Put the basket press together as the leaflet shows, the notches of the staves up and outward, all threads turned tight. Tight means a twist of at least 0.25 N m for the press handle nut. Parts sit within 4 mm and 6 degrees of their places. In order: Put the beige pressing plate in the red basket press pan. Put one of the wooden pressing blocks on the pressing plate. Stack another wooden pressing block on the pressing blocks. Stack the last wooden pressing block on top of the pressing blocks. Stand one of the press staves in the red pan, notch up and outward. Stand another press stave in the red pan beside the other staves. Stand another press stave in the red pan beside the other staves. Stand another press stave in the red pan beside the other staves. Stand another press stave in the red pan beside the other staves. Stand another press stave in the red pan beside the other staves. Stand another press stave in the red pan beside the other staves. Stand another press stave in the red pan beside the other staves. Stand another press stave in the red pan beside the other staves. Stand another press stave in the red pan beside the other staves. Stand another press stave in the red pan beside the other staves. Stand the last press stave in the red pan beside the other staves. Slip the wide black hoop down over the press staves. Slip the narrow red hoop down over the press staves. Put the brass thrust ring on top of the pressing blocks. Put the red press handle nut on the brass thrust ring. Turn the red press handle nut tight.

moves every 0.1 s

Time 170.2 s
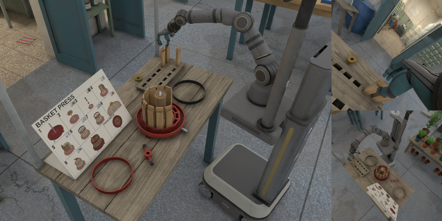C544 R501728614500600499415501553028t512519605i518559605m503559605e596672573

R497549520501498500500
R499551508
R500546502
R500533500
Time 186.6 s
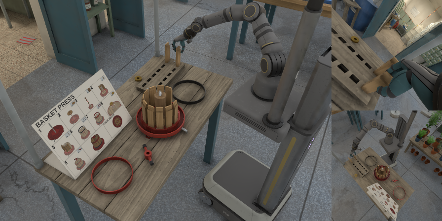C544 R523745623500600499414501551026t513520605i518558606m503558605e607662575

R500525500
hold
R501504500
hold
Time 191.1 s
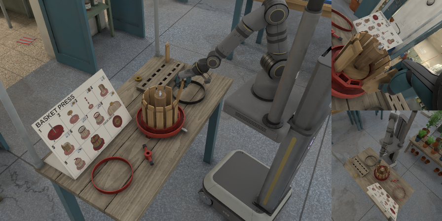C544 R524731523481598509402481507010t513527605i518549606m503550605e609630519

R501503434501491503500
R502513451500493502500
R502518471500496502500
hold
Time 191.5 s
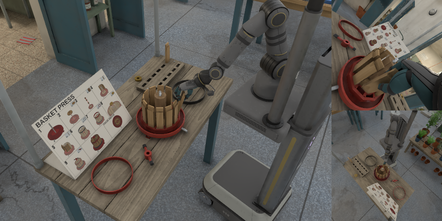C544 R524734508478597509402478499010t513527605i518549606m503550605e607631514

hold
R500501499
hold
R500500501
hold
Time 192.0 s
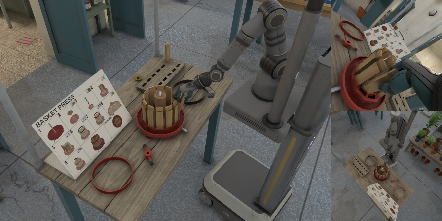C544 R524735507478597509402478499010t513527605i518549606m503550605e605632513

hold
R499500503500501498500
R497501505500502497500
R497503505
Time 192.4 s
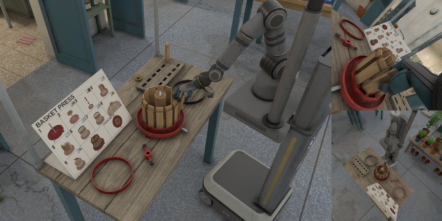C544 R524736508480598509402480500010t513527605i518549606m503550605e605632513

R498505503
R500505501
R502505500
R503503499
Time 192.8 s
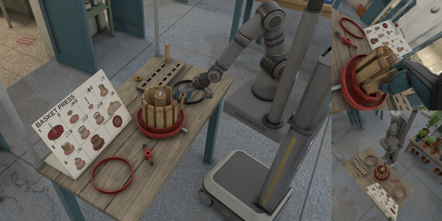C544 R523738508481598509402480501010t513527605i518549606m503550605e603633513

R504503498
R503502498
R502502498500500499500
R496503501498500495500t500505499
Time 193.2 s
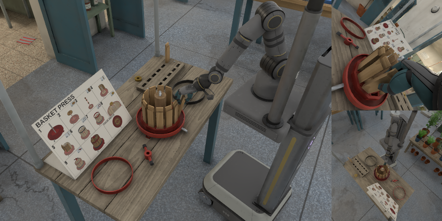C544 R524739507481598509402481501010t513527605i518549606m503550605e603633512

R490504505496501489500
R485506509494501486500
R484508509493501484500
R487509508494500488500
